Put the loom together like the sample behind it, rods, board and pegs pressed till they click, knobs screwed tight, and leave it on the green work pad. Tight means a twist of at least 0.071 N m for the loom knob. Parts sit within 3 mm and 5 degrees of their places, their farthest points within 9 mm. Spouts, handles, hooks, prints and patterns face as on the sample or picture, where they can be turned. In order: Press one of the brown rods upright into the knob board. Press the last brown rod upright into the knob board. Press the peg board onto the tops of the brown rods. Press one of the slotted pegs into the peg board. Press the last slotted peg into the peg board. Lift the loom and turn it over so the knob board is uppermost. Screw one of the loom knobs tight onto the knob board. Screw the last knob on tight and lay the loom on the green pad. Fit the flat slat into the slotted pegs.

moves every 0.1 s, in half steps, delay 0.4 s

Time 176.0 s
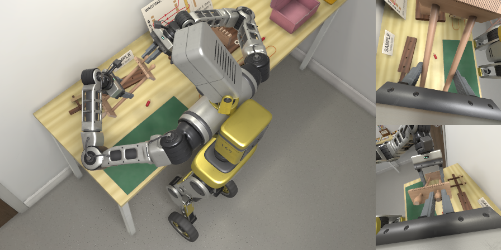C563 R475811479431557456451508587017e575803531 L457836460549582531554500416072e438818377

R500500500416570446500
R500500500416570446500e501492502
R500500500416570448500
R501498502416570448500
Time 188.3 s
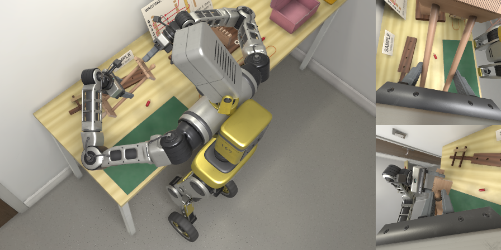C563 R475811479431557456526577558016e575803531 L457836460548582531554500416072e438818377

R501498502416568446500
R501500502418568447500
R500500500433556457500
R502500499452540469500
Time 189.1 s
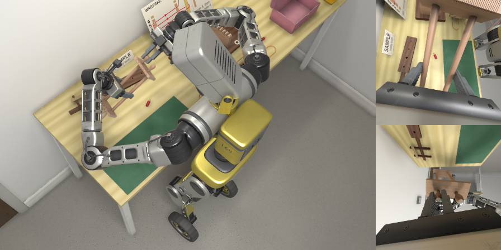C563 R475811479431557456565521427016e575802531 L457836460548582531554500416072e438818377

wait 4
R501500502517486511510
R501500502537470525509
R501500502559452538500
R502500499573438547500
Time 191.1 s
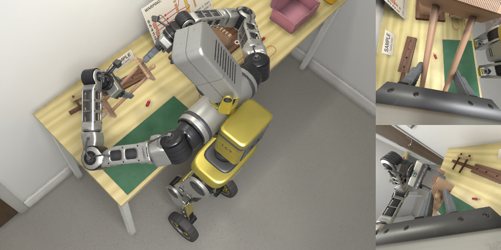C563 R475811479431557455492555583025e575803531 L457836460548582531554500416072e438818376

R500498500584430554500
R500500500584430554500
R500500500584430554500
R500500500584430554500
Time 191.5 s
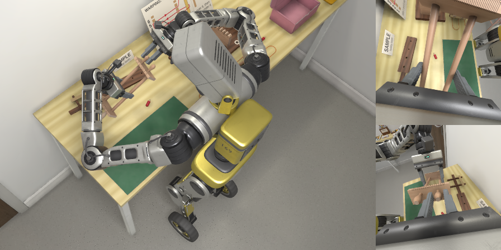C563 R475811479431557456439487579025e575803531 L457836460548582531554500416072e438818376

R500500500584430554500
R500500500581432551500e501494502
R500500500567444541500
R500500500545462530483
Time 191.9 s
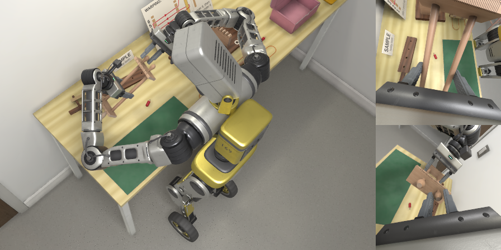C563 R475811479431557456431429515025e575804531 L457836460548582531554500416072e438818376

R501500497509492507500
R502500499473522485500
R500500500444548464500
R500500500424562452500
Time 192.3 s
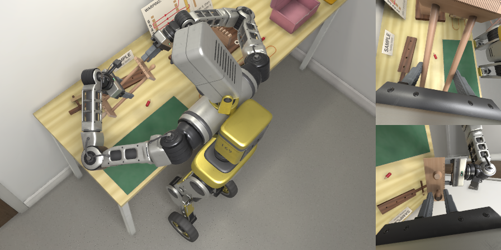C563 R475811479431558456466421449021e575803531 L457836460548582531554500416072e438818376

R499500498416568448500
R499500498416570446500
R500498500416570446500
R500498500416570448500e503494501
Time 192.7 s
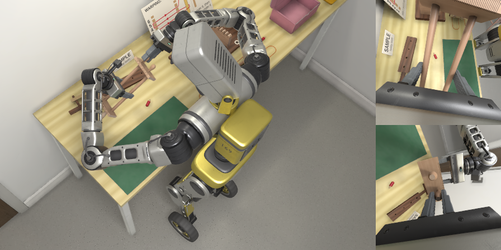C563 R475811479431557456446419478016e575803531 L457836460548582531554500416072e438818377

R500500500416570448500
R500500500416570448500
R500500500416570446500
R498500501416570446500
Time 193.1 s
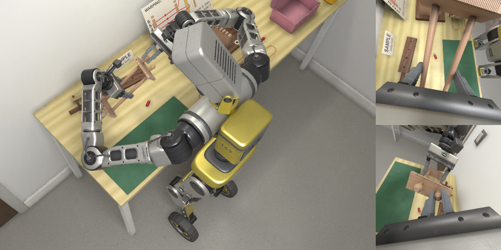C563 R475811479431557456428456554016e575804531 L457836460549582531554500416072e438818376

R498498501416570446500
R500500500416570446500e503492501
R500500500416572446500
R502500499416572446500
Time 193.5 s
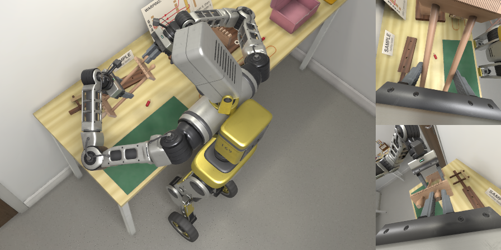C563 R475811479431557455464526589016e575803531 L457836460549582531554500416072e438818376

R500500500413570445500
R500500500413570445500
R500500500415570444500
R500500500415570444500
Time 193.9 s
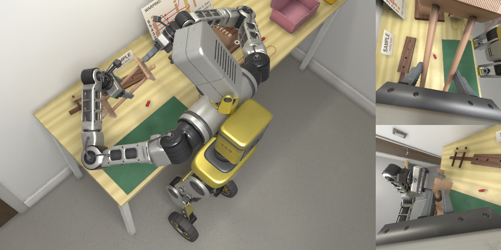C563 R475811479431557456526576559017e575802531 L457836460549582530553499415072e438818377

R500500500413572445500
R500500500416570448500e505496502
R500500500433556457500
R500500500451540467500
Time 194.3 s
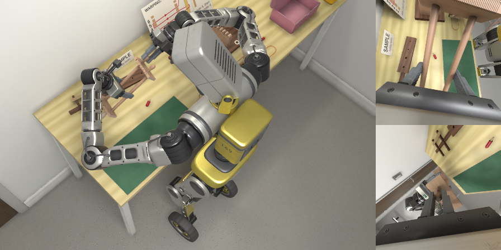C563 R475811479431557456569571485017e575803531 L457836460549582530554499416072e438818377

R500500500472524483500
R500500500489510493500
hold
hold
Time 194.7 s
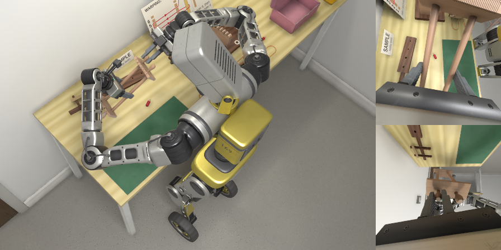C563 R475811479431557456565522427017e576802531 L457836460549582530554499416072e438818377

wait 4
R500500500514486510510
R500500500534470523509
R500500500556454536500
R500500500570444544500
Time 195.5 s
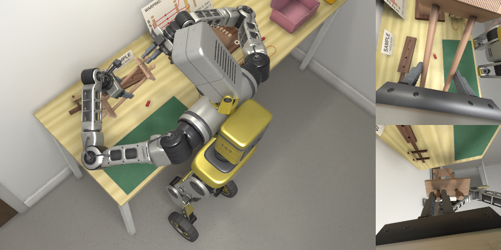C563 R475811479431557456561513422016e575802531 L457836460549582531554499416072e438818377

R500500500564448540500
R500500500545462528483
R500500500508492505500
R502500499475522484500
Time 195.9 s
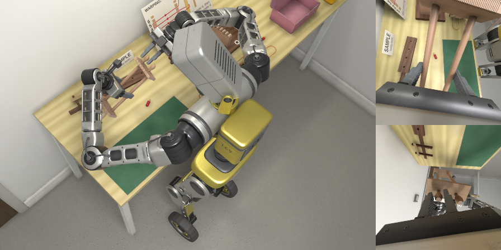C563 R475811479431557456570540441025e576802531 L457836460548582531554500416072e438818376

R502500499446546465500e501490502
R500500500429558454500
R501498502435554458500
R500498500450540470500
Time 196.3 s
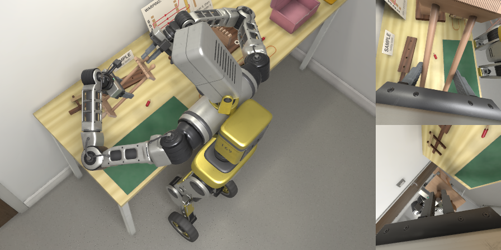C563 R475811479431557456571567476017e575803531 L457836460548582531554500416072e438818376

R500500500472522483500
hold
hold
hold
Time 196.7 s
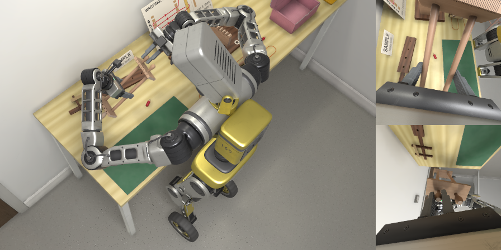C563 R475811479431558456567526430017e575802531 L457836460549582530554499416072e438818377

hold
hold
hold
hold
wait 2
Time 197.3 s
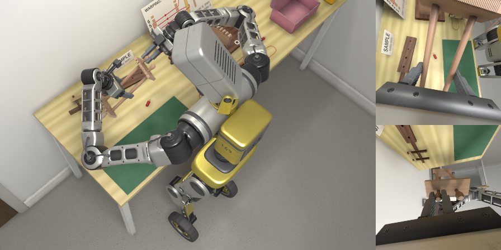C563 R475811479431557456561513422016e575802531 L457836460549582531554499416072e438818377

hold
hold
hold
hold
hold
R500500500500502500514
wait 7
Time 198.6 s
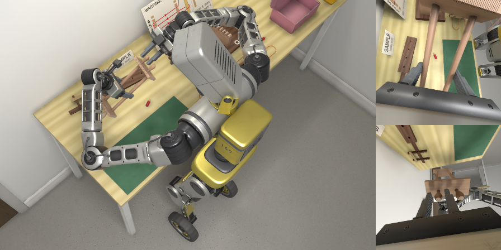C563 R475811479431557456560513421030e575802531 L457836460548582531554500416072e438818377

R503498501503496501500
R508492505517484511500
R517486511534472521500 L501502497
R525480516551460532500 L509512490
R531474520554456535500 L518522478499500503500
R534472521534470523500 L525534469495496508500
R533474526 L527542464488494513500
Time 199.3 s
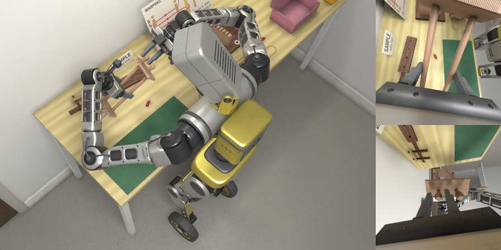C563 R476811479431557456564519425030e576802532 L457836460548582531554500416072e438818377

R527476550 L532550456484492519500
R520480571500500500520 L536558448481490522500
R517484579 L542568441478488527500
R514486572 L544574436475486529500
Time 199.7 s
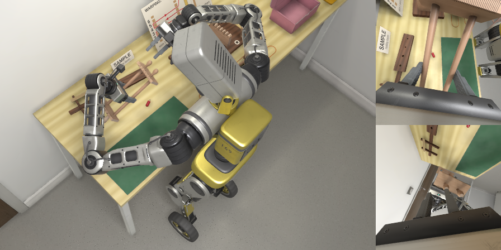C563 R482805484431557456572553455030e583800532 L460841456546584530555500417072e439820372

R510490556 L546578434475486531500
R506494538 L542580435475486531500
R501498521 L534578449478488526500
L523576466482490520500
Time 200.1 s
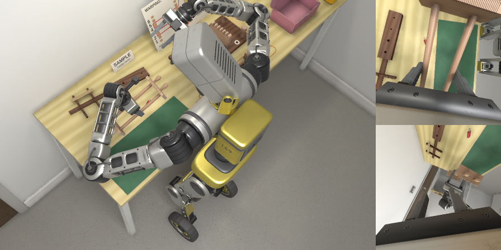C563 R487801497431557456572554456050e590799532 L468854446529594521562498421072e440821366

R500500500 L512572481490494512500
L503566492
L500554500
L499542503
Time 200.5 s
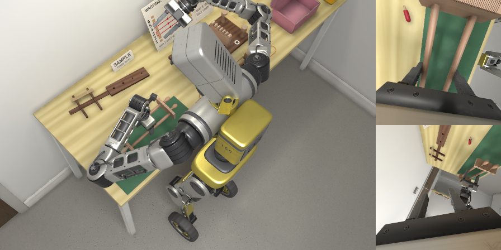C563 R488799506431557456572554456050e592798531 L477871432506600505570499428072e443827365

L500530500
L500520500
L500510500
hold
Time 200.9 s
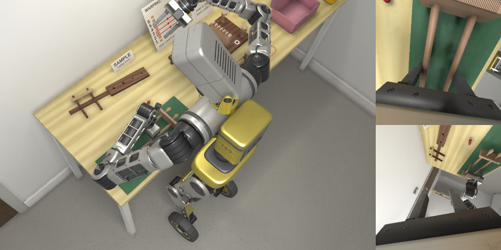C563 R488799506431557456572554456050e592798531 L478885430501600500572500430072e447832365

hold
hold
hold
hold
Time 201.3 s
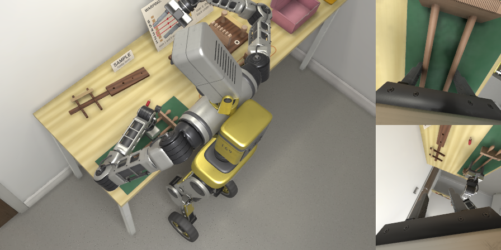C563 R488799506431557456572554456050e592798531 L478889430500600500572500430072e448833365

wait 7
L500502500
L500500500500500500528
hold
hold
hold
L500496500
L500482500
L500464500
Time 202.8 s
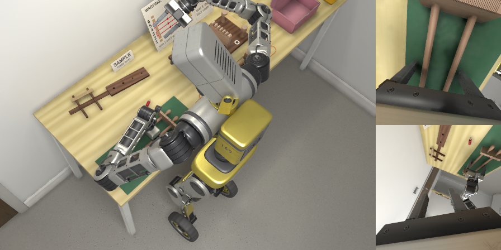C563 R488800506431557456572554456050e592798531 L478890430500600500572500430100e447833365

L498446501503502501500
L489434506503504503500
L464436524506504504500
L435444544507504506460
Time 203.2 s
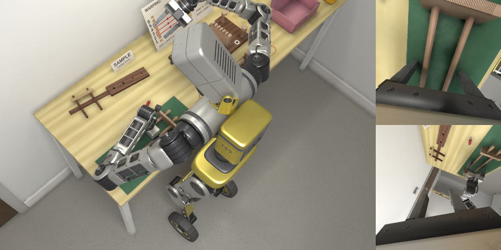C563 R488799506431557456572554456050e592798531 L478887430500600500572500430100e447833365

L414454556507506508460
L407460561509506507460
L404464562509506507466
L402470563510508509500
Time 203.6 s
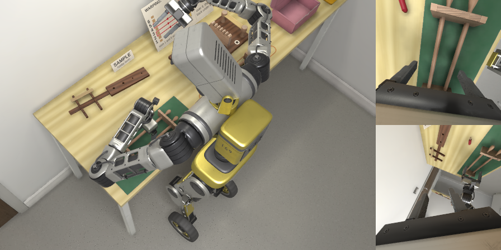C563 R488799506431557456572554456050e592798531 L473874434498600504570504428100e444828367

L401478565510508509500
L399488566510506509500
L399498566510506509500
L401506565511506511500
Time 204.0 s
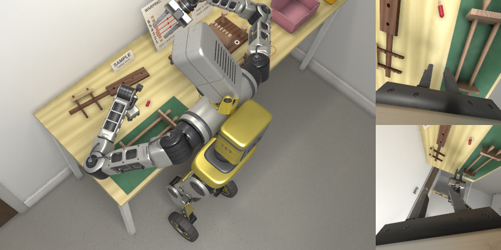C563 R488799506431557456572554456050e592798531 L453865446493599510566512426028e440822371

L400516563511506511500
L402522563510506509500
L409526558510506509500
L420526554509506507500
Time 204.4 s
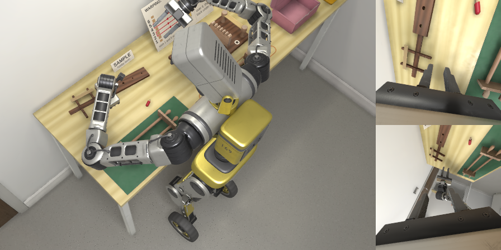C563 R488799506431557456572554456050e592798531 L432863460488598517561521424028e438818378

L433526542507504506500
L449526534505504507500
L473530519
L492528507
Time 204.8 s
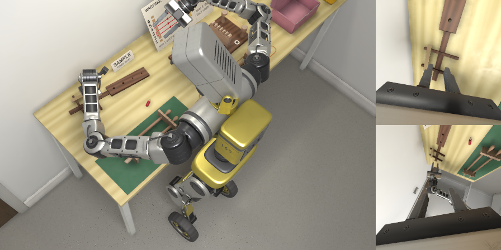C563 R488799506431557456572554456050e592798531 L411868473483595525556530423028e439817388

L500520500
L502510499502500499500
hold
L500502500
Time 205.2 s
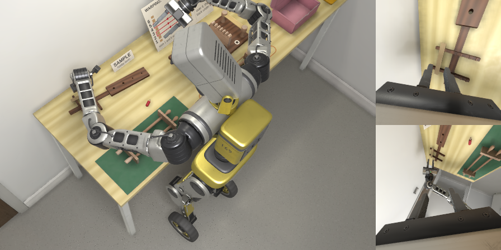C563 R488799506431557456572554456050e592798531 L402873479481594528553534422028e441817397

hold
hold
hold
L499512503
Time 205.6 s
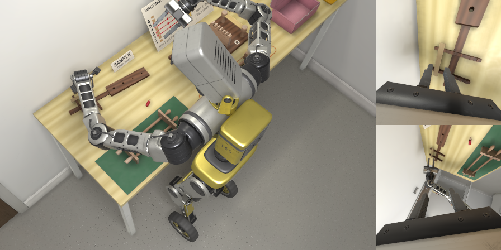C563 R488799506431557456572554456050e592798531 L402875479481594528554534423028e441818397

L494526507500498500500
L492540512
L492544512500496500500
L492542512
L492536512
L495528508
